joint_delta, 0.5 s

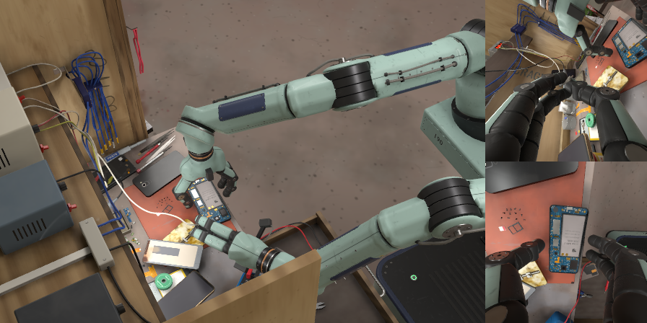R joints -10 76 -63 57 24 75 126, 740 -380 35, -1 0 -100, -100 2 1, 77, tips 0 -51 177, 15 49 178, -15 49 178. L joints -18 81 -11 62 100 58 -136, 821 -227 150, 46 -88 -15, -46 -8 -89, 0, tips 0 8 175, 15 -7 177, -15 0 175. Torso joints 533. Camera 1133 664 1650, -26 -54 -80, -88 47 -3

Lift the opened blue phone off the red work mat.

R507512507492504491495501t500500500i500500500m500500500 L500501500498499500501500t500475486i500531480m500517490
